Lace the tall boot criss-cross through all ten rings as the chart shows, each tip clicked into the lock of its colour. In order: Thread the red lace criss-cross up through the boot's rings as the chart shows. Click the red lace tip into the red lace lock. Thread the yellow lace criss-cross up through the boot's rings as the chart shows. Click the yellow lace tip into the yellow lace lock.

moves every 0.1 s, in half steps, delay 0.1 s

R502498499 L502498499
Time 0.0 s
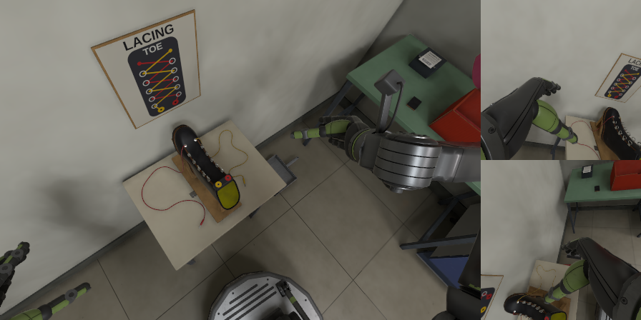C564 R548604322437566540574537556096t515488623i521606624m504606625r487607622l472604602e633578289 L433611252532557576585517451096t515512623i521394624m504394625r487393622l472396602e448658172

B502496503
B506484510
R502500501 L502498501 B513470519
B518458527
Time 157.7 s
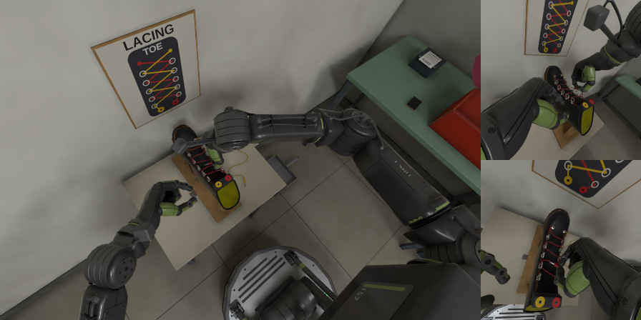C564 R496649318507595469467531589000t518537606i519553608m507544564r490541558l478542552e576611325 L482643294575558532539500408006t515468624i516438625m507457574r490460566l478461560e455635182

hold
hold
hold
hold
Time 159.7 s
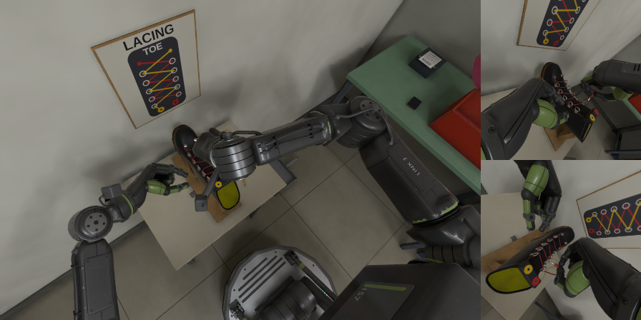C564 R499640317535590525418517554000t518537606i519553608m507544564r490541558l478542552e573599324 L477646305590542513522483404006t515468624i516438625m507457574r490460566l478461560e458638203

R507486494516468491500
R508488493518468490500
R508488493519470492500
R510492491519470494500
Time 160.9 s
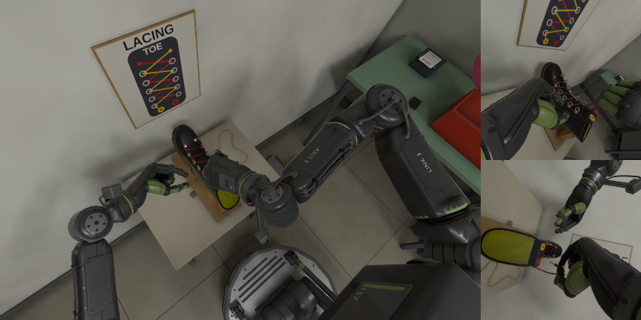C564 R502636312502561579400507497000t518537606i519553608m507544564r490542558l478542552e581592327 L477646305590542513522483404006t515468624i516438625m507457574r490460566l478461560e458639203

R511500486523472506500
R511500488525472505500
R511500488525472505500
R511500488525472507500
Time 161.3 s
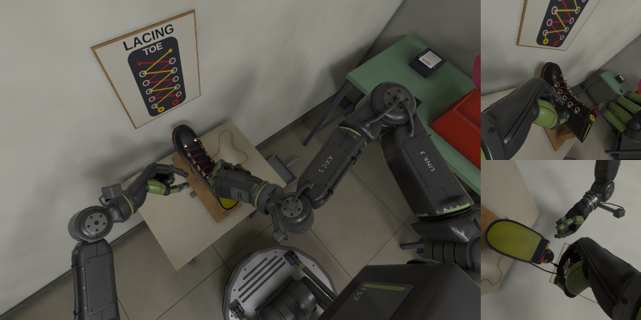C564 R503636310481546587403505476000t518537606i519553608m507544564r490542558l478542552e585592329 L477646305590542513522483404006t515468624i516438625m507457574r490460566l478461560e458639203

R510504491523472508500
R508508491523474508500e521504508
R507508494519478507500
R507506494514484506500
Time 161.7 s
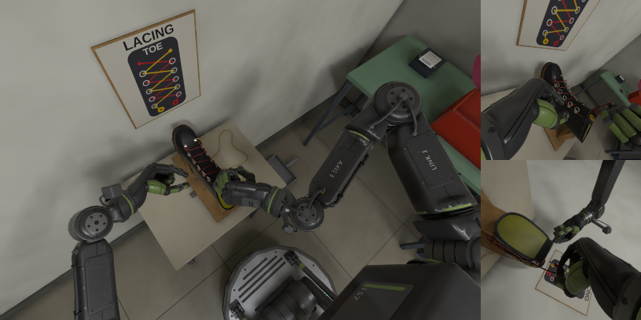C564 R504636308461529588409506458000t518537606i519553608m507544564r490542558l478542552e590593331 L477646305590542513522483404006t515468624i516438625m507457574r490460566l478461560e458638203

R505506496509490503500
R504502499505494503500
hold
hold
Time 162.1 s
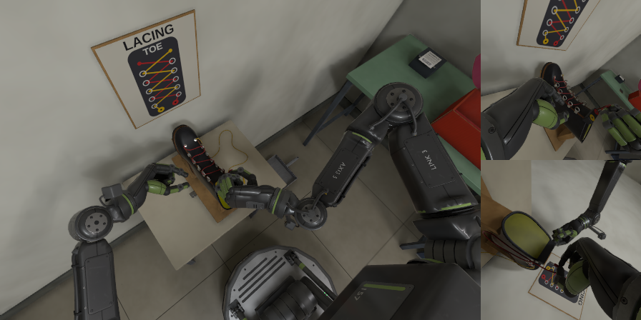C564 R505637307455523586412506452000t518537606i519553608m507544564r490542558l478542552e593595332 L477646305590542513522483404006t515468624i516438625m507457574r490460566l478461560e458638203

hold
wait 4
R502500499502500501500t501506497i501494497m500501500r500501499
R501504498503500503500t501507497i501493497m500501499l500500499
R501506498r500501498
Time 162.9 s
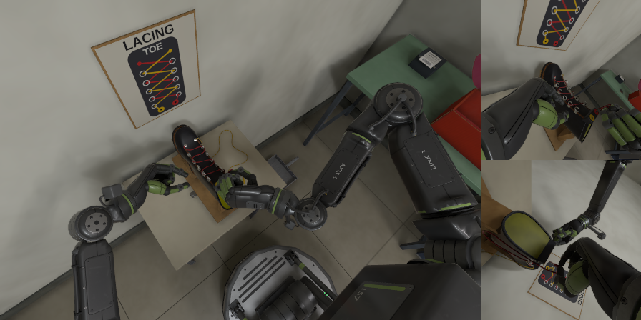C564 R504637307454522586412506452000t518537606i519553608m507545564r490542558l478542552e593595332 L477646305590542513522483404006t515468624i516438625m507457574r490460566l478461560e458638203

R502506499501500502500m500500499
R502506499501500502500
R502506499t501508496
R502506499l501500499
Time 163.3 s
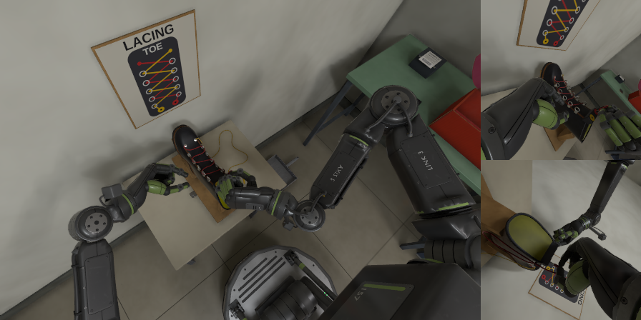C564 R504639307454520587412505452000t517537607i519552608m507545563r490543556l478542551e592597332 L477646305590542513522483404006t515468624i516438625m507457574r490460566l478461560e458638203

R502508499
L500498500
R504504499
L502496499
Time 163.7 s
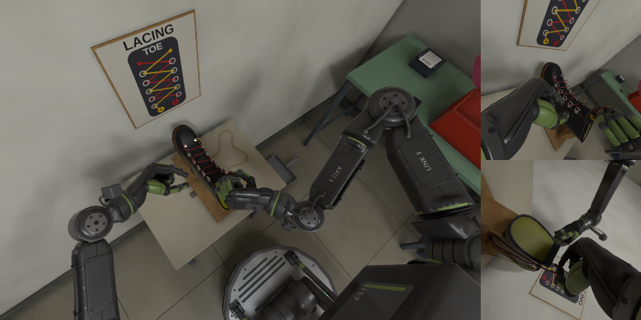C564 R504640307454520587412505452000t517537607i519553609m507545563r490543556l479542551e592599332 L477646305590542513522483404006t515468624i516438625m507457574r490460566l478461560e458638203

hold
hold
hold
Rt501510494i502490493
Rt502511494
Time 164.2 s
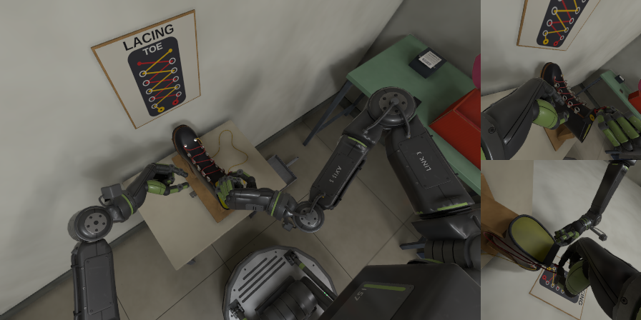C564 R504640307454520587412505452000t517537607i519553609m507545563r490543556l479542551e592599332 L477646305590542513522483404006t515468624i516438625m507457574r490460566l478461560e458638203

R502502499i502489493r499501500
R502506499t502511494
R504508501
R504510501
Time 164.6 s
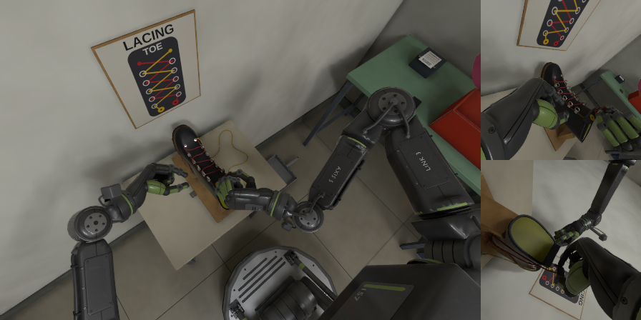C564 R504640307454520587412505452000t517537607i520553609m507545563r490543556l478542551e592599332 L477646305590542513522483404006t515468624i516438625m507457574r490460566l478461560e458638203

R504512501
R504512499
hold
hold
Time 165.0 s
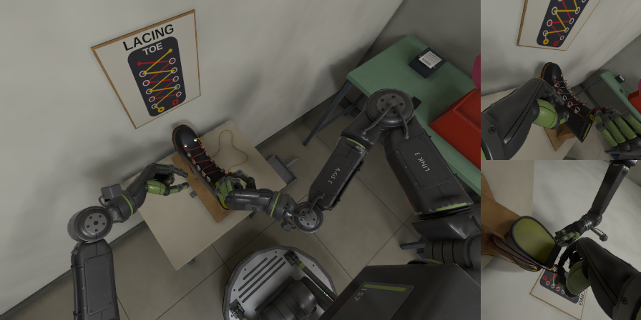C564 R504641307454520587412505452000t516538607i520553609m507545563r490543556l478542551e592600332 L477646305590542513522483404006t515468624i516438625m507457574r490460566l478461560e458638203

hold
hold
hold
R502504501
hold
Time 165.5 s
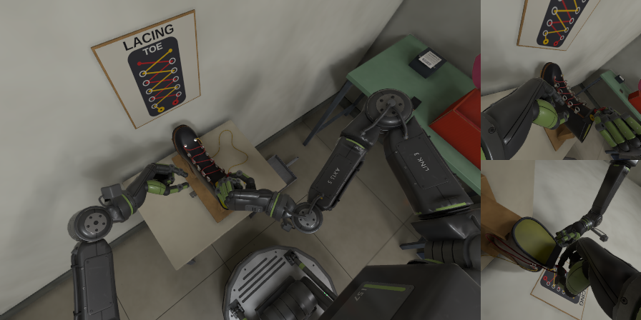C564 R504642307454520587412505452000t516538607i520553609m507545563r490543556l478542551e592600332 L477646305590542513522483404006t515468624i516438625m507457574r490460566l478461560e458638203

hold
hold
Rt502506496i500495495m500499503r500498502l500500502
R504502501t501498500i499504498m500498507r501496505l501499503
Rt502494500i499510499m499500508r500499506l500499506
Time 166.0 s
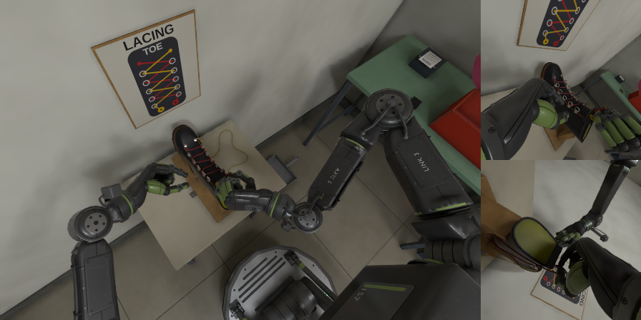C564 R504642307454520587412505452000t516538606i519553608m507544565r490542557l478542552e592600332 L477646305590542513522483404006t515468624i516438625m507457574r490460566l478461560e458638203

Rt501492502i499510500r500499505l500499504
Rt500494501m500501504
Rt500498500i499502500r500500502l500500502
Rm500500502r500500502
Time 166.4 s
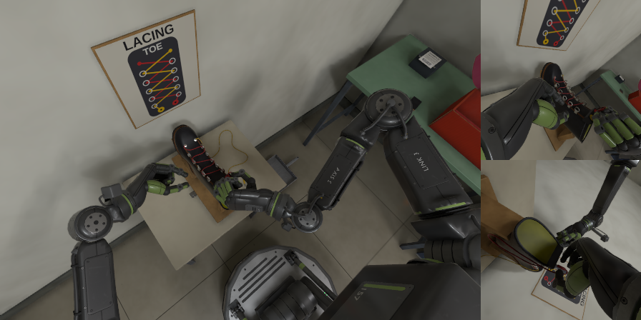C564 R505642307454521587412505452008t517531607i518563608m506544573r490540563l478540557e592600332 L477646305590542513522483404006t515468624i516438625m507457574r490460566l478461560e458638203

Ri500499500r500500502
R502496499m500500501r500500502l500500501
R502494499
Rr500500501
R502496499l501499501
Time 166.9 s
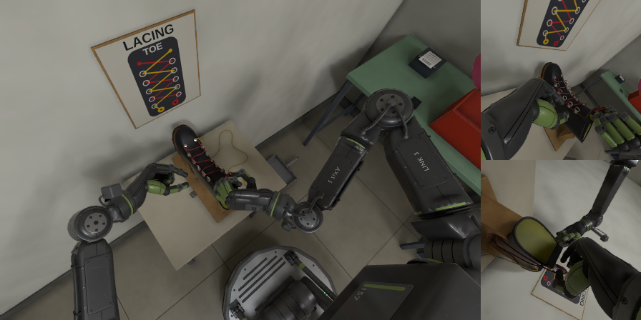C564 R505642307454520586412505452007t518531607i518563608m506544574r490540566l478540558e592600332 L477646305590542513522483404006t515468624i516438625m507457574r490460566l478461560e458638203

hold
R503496497
R507496494
R510494493
R514492492496504499500
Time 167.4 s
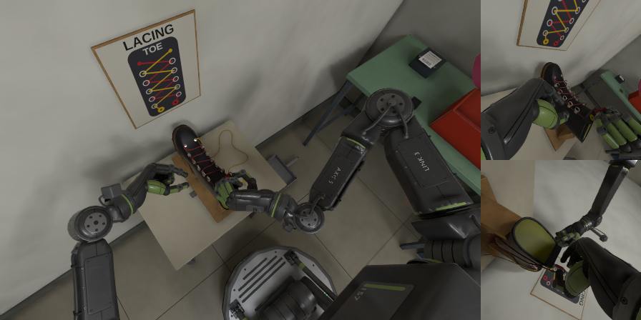C564 R505641306454521586412505452007t518531607i518563608m506544574r490540566l479539559e592600332 L477646305590542513522483404006t515468624i516438625m507457574r490460566l478461560e458638203

R517490493492508500500e498492501
R515488495485510500500
R516486499480514498500
R516484506474518495500
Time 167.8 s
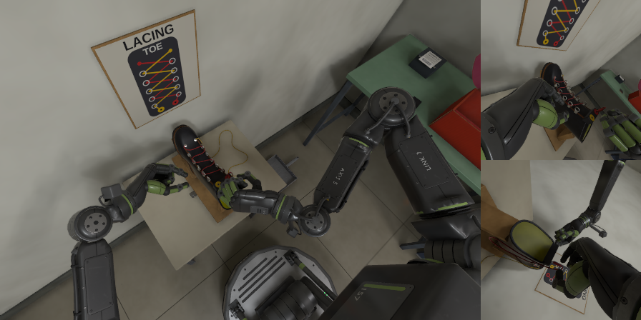C564 R508640305460528587410502457007t518531607i518563608m506544574r490540566l479539559e592599332 L477646305590542513522483404006t515468624i516438625m507457574r490460566l478461560e458638203

R516484510470520497500
R516484510470522497500
R516482512470522497500
R516482512470522497500
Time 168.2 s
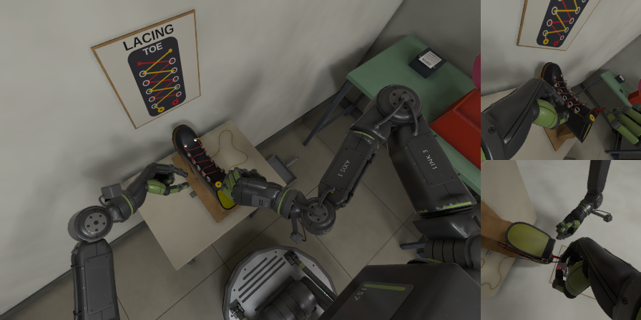C564 R512638307474548584404497472007t518531607i518563608m506544574r490540566l479539559e594597332 L477646305590542513522483404006t515468624i516438625m507457574r490460566l478461560e458638203

R516484512470522497500e510484499
R514484512467522495500
R514484512467522495500
R517484514470522497500
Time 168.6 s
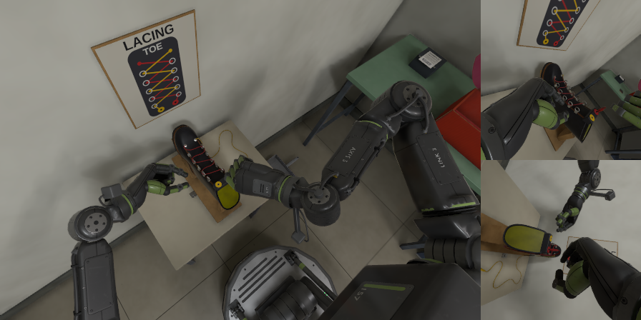C564 R515635310489568573401496489007t518531607i518563608m506544574r490540566l479539559e597594333 L477646305590542513522483404006t515468624i516438625m507457574r490460566l478461560e458638203

R517484514470522497500
R517486514470522497500 L504496499501500502500
R515490514471524500500 L506494500501500504500
R515498516474524504500 L511488503503500511500
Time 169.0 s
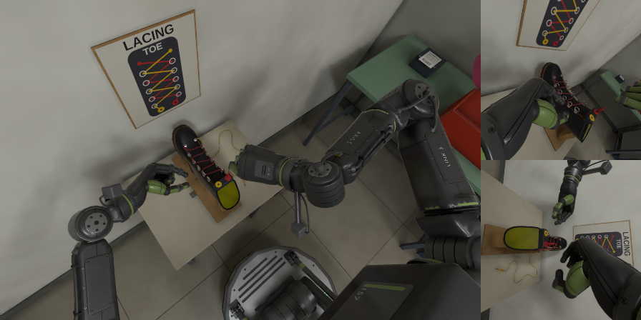C564 R519633312502583556400498506007t518531607i518563608m506544574r490540566l479539559e601594333 L477646305589543513522484404006t515468624i516438625m507457574r490460566l478461560e458638203

R515506516476526505500 L518482503506500519500
R515512516480528508500 L526474505508500527500
R515518516481530512500 L531470507511500530500
R516520518481530514500 L536468508512500534500
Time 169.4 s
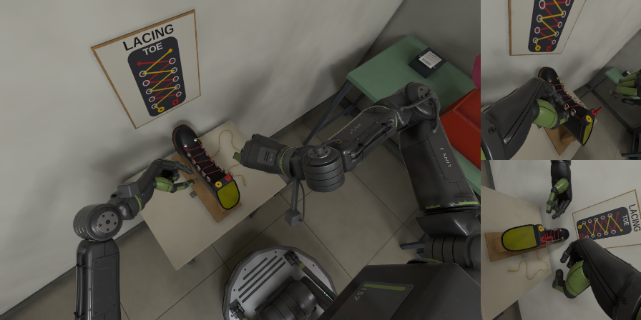C564 R522635315507591540404496527007t518531607i518563608m506544574r490540566l479539559e604596334 L481642306581556516524492403006t515468624i516438625m507457574r490460566l478461560e457636202

R516522518483530513500 L538468507511500536500
R516522518483532513500e520520502 L538466507511500536500
R515520516485528513500e519514501 L531470505512500532500
R509510508492516507500 L518482503508500519500
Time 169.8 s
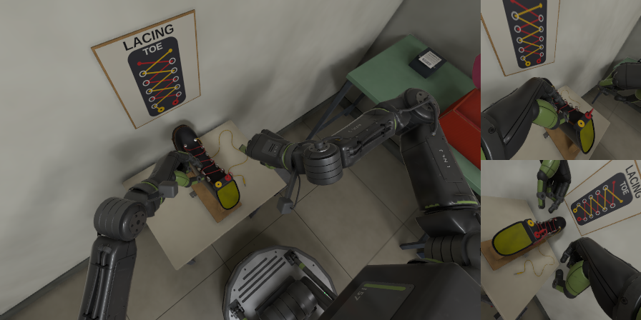C564 R525641319505597526414491549007t518531607i518563608m506544574r490540566l479539559e609602335 L488636308564574521524507403006t515468624i516438625m507457574r490460566l478461560e455631203

L506494500
R499496498
hold
hold
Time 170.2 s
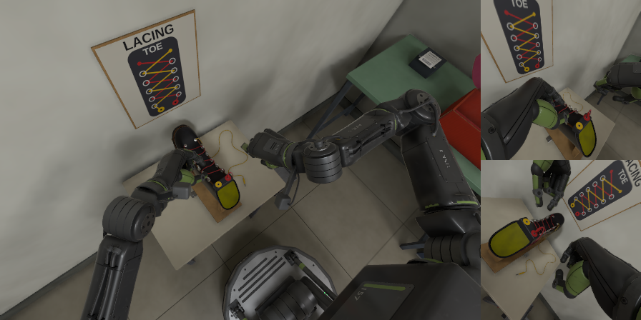C564 R526642319505597523416491553007t518531607i518563608m506544574r490540566l479539559e611602335 L489635309560576523524510403006t515468624i516438625m507457574r490460566l478461560e454629204

R508508506493512506500 L517490501505500515500e495482504
R515520514486526510500 L531480505509498531500e495476512
R518524518483530513500 L538476507513498536500
R518522518481530514500 L540482509513500536500
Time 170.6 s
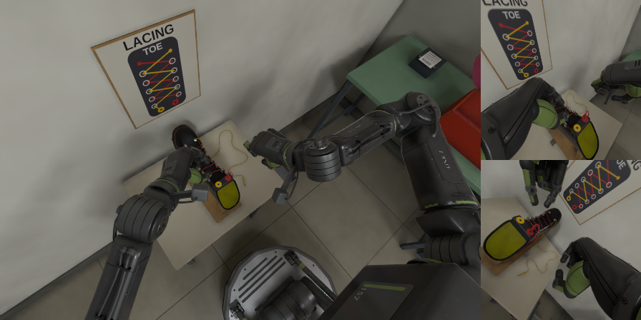C564 R527645321502599517423491564007t518531607i518563608m506544574r490540566l479539559e612604335 L492633309549583527523518404006t515468624i516438625m507457574r490460566l478461560e454627205

R516524518481532514500 L540488507511500536500
R516522518483532513500 L538490507512500538500
R515522516483530513500 L538494507513500536500
R517524516483530513500 L538492507513500536500
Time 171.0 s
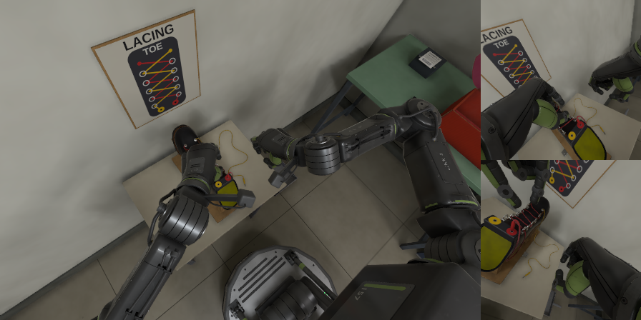C564 R530650325494600503441494581007t518531607i518563608m506544574r490540566l479539559e618610335 L500631312525590535516532406006t515468624i516438625m507457574r490460566l478461560e454624210

R515524514484524511500 L537494506511500536500
R510524512488514510500 L533494505510500534500
R504526507493500506500 L526494505510500526500
R499528502497486503500 L521496502508500519500
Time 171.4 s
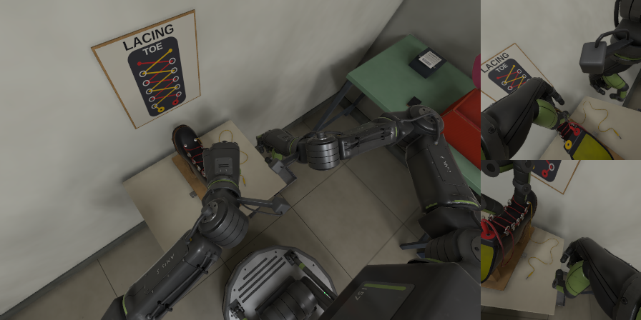C564 R533656328486599494454499589007t518531607i518563608m506544574r490540566l479539559e623614334 L506630314501590543506542410006t515468624i516438625m507457574r490460566l478461560e457623218

R493530498500472500500 L513498500503500511500
R491532497504466499500 L506498498502500506500
R489530497506462498500
R488530495506462498500e512502498
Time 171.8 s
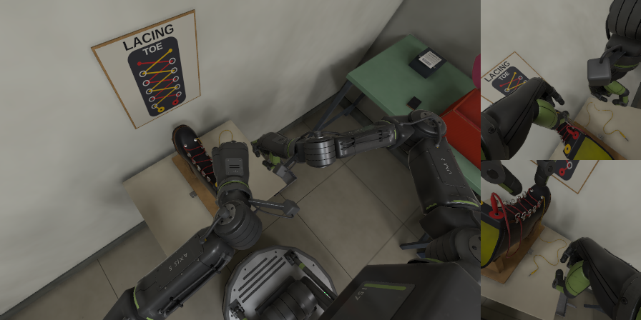C564 R531663328488599492436498577007t518531607i518563608m506544574r490540566l479539559e627617333 L508630314495589545503545411006t515468624i516438625m507457574r490460566l478461560e458623221

R490530495504462499500
R490530495504462499500
R489530497506462498500
R488530495505462496500
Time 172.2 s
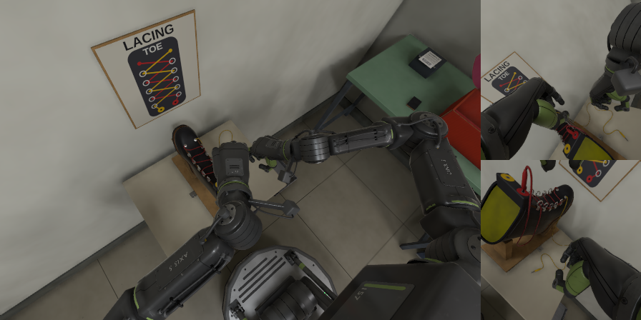C564 R529670327491599492417497556007t518531607i518563608m506544574r490540566l479539559e629618332 L508630314495589545503545411006t515468624i516438625m507457574r490460566l478461560e458623221

R490530495503462497500
R490530495504464499500
R490532495506464498500
R488530495506462498500
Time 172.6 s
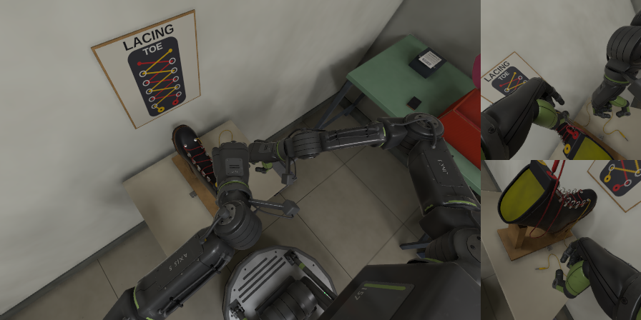C564 R527677326495600494405498530007t518531607i518563608m506544574r490540566l479539559e628619332 L508630314495589545503545411006t515468624i516438625m507457574r490460566l478461560e458623221

R488530495506462498500e480496504
R488530495504462499500
R490530495504462499500
R490530495506464498500
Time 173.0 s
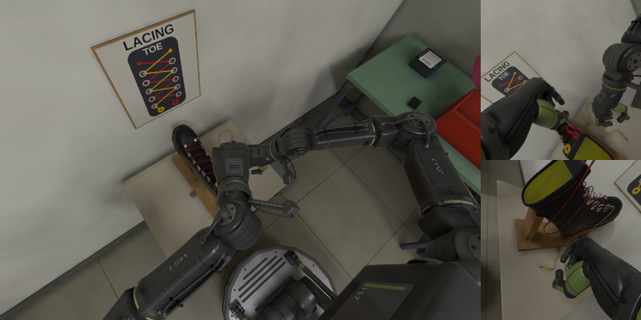C564 R524684326498600496400498502007t518531607i518563608m506544574r490540566l479539559e624619333 L508630314495589545503545411006t515468624i516438625m507457574r490460566l478461560e458623221

R493524496506468498500
R494520495504474499500
R497512497502484499500
R497506497502490499500
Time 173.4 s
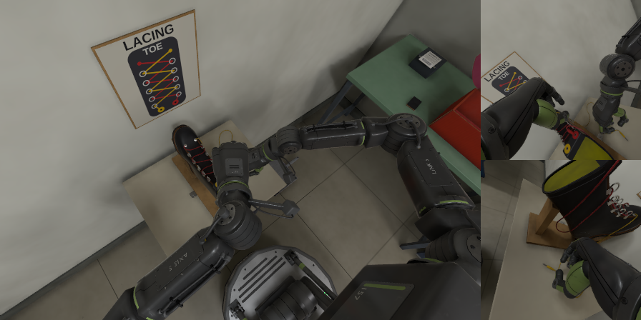C564 R523690325500600499402500481007t518531607i518563608m506544574r490540566l479539559e619622333 L508630314495589545503545411006t515468624i516438625m507457574r490460566l478461560e458623221

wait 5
L499498498
R499496498
hold
hold
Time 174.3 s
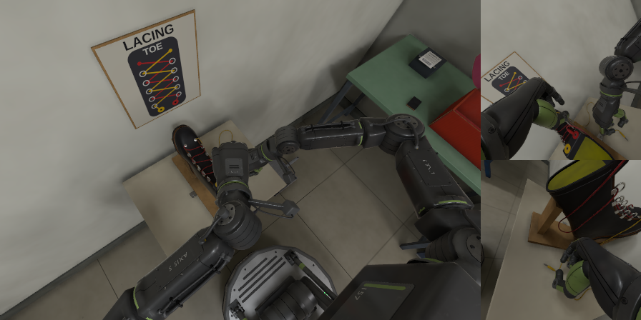C564 R522690325500600499402500478007t518531607i518563608m506544574r490540566l479539559e618622333 L508630314495589545503545411006t515468624i516438625m507457574r490460566l478461560e458623221

hold
Lt504498501i499495501m500500501
Lt527486497i499479502m499499515r500501504l501500501
Lt545469485i503445492m497470546r498491534l500500516
Lt545454469i507432477m495417543r493449554l492478540
Lt522447458i510444472m497399514r493405532l482437537
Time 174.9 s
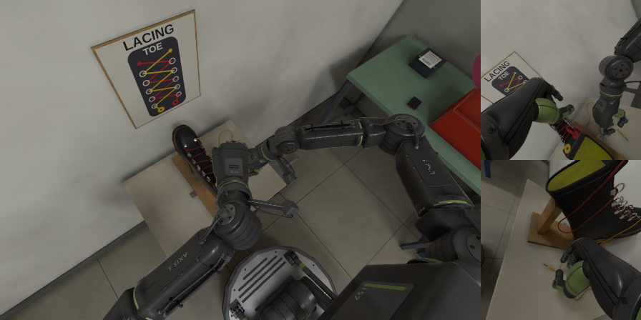C564 R522690325500600499402500478007t518531607i518563608m506544574r490540566l479539559e618622333 L508630314495589545503545411007t541456622i515414627m505455594r490461576l479462564e458623221

Lt497455462i509472480m501423486r494405497l481419509
Lt490474477r498442477l486442490
Lt491488490i502497496m502489491l498477487
Lt494496498i501497496m501494494r500495494l501493493
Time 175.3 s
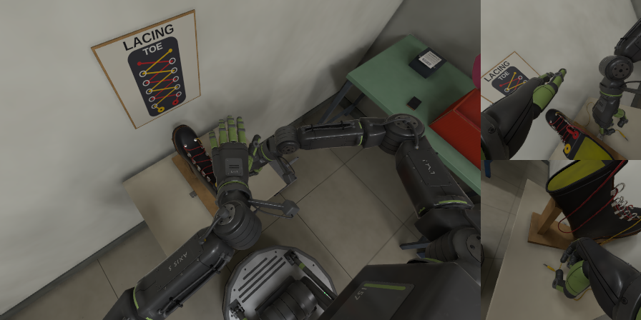C564 R522690325500600499402500478007t518531607i518563608m506544574r490540566l479539559e618622333 L508630314495589545503545411028t561400576i526359601m504353608r482360603l460385594e458623221

L499502498t496499501m500495495r500498498l501495494
L499510498t497500501
L499524498
L501540498501500502500l500499499
